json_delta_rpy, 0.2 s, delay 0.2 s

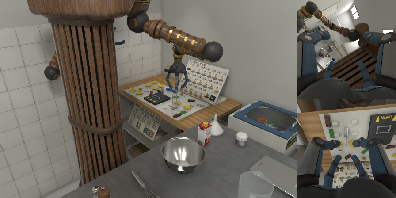R 406 -350 1059, -1 0 -100, 94 35 -1, 60, tips 0 -40 179, 39 0 179, 0 39 179, -39 0 179. L 258 92 1388, -25 -92 30, 38 19 90, 138, tips 0 79 179, 78 0 179, 0 -79 179, -78 0 179. Base. Camera -1034 -995 1714, 76 48 -44, 52 -85 -2

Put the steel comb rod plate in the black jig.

{"right": {"position": {"x": 0.5, "y": -0.1, "z": -4.1}}}
